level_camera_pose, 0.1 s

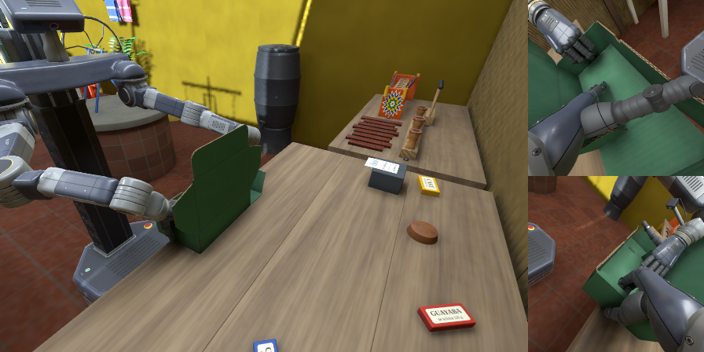R -244 530 533, 0 100 -1, 36 1 93, 5, tips 17 26 127, 21 47 118, 5 45 112, -11 41 111, -21 42 98. L -99 550 700, 12 98 15, 54 -19 82, 96, tips 122 -1 31, 29 -147 92, 4 -160 94, -18 -147 95, -38 -125 84. Base. Camera 1334, 1 53 85, 100 -1 0
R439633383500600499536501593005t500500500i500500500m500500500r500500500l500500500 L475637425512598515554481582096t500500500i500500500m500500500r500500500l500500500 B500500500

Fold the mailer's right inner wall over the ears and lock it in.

R439634383500600500537500593000t499507499i500499500m500497499r501498499 L476639426514597520553476581096i498500499m503514517r500505506
